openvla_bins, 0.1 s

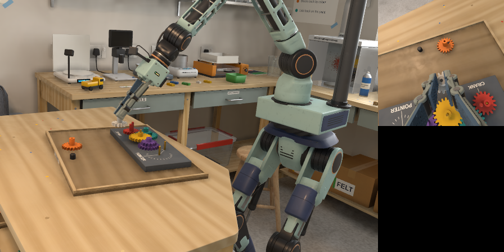R -204 -45 1200, -60 80 -1, -40 -29 87, 15. Camera 441, 8 -96 -28

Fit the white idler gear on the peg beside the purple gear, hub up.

146 131 124 128 127 127 0
